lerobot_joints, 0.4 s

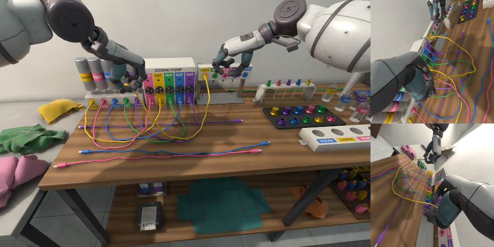R joints 129 50 -84 80 129 -61 -67, 873 -207 992, 26 21 -94, 6 97 24, 5, tips 24 40 133, 27 76 135, 9 54 93. L joints 142 50 -97 107 84 -59 16, 783 130 984, 10 11 -99, -73 69 0, 0, tips 23 -49 134, 27 -67 136, 9 -54 88. Torso joints 284. Base. Head -5 38. Camera 263 -7 1246, 78 -6 -62, -8 -100 0
{"right_j1.pos": 129.3, "right_j2.pos": 50.0, "right_j3.pos": -84.4, "right_j4.pos": 79.6, "right_j5.pos": 128.5, "right_j6.pos": -60.7, "right_j7.pos": -67.4, "right_grip.pos": 4, "right_thumb_x.pos": 24.1, "right_thumb_y.pos": 40.0, "right_thumb_z.pos": 133.3, "right_index_x.pos": 26.7, "right_index_y.pos": 76.4, "right_index_z.pos": 135.3, "right_middle_x.pos": 8.9, "right_middle_y.pos": 54.2, "right_middle_z.pos": 92.8, "left_j1.pos": 142.5, "left_j2.pos": 49.5, "left_j3.pos": -97.0, "left_j4.pos": 107.4, "left_j5.pos": 83.7, "left_j6.pos": -58.5, "left_j7.pos": 16.1, "left_grip.pos": 0, "left_thumb_x.pos": 23.4, "left_thumb_y.pos": -49.5, "left_thumb_z.pos": 133.6, "left_index_x.pos": 27.5, "left_index_y.pos": -66.9, "left_index_z.pos": 135.6, "left_middle_x.pos": 8.8, "left_middle_y.pos": -54.4, "left_middle_z.pos": 88.4, "t1.pos": 284.3, "forward.pos": 0.0, "left.pos": 0.0, "turn_left.pos": 0.0, "pan.pos": -4.6, "tilt.pos": 38.2}

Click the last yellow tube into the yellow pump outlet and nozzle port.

{"right_j1.pos": 129.5, "right_j2.pos": 49.6, "right_j3.pos": -85.5, "right_j4.pos": 79.0, "right_j5.pos": 129.3, "right_j6.pos": -60.2, "right_j7.pos": -68.3, "right_grip.pos": 4, "right_thumb_x.pos": 23.9, "right_thumb_y.pos": 40.8, "right_thumb_z.pos": 133.5, "right_index_x.pos": 26.7, "right_index_y.pos": 76.5, "right_index_z.pos": 135.2, "right_middle_x.pos": 8.9, "right_middle_y.pos": 54.3, "right_middle_z.pos": 92.8, "left_j1.pos": 137.6, "left_j2.pos": 45.4, "left_j3.pos": -93.8, "left_j4.pos": 98.8, "left_j5.pos": 94.1, "left_j6.pos": -53.3, "left_j7.pos": -8.9, "left_grip.pos": 0, "left_thumb_x.pos": 24.7, "left_thumb_y.pos": -53.8, "left_thumb_z.pos": 131.3, "left_index_x.pos": 27.9, "left_index_y.pos": -63.6, "left_index_z.pos": 134.1, "left_middle_x.pos": 8.8, "left_middle_y.pos": -54.5, "left_middle_z.pos": 88.9, "t1.pos": 286.6, "forward.pos": -0.1, "left.pos": 0.1, "turn_left.pos": 0.0, "pan.pos": -4.5, "tilt.pos": 38.2}
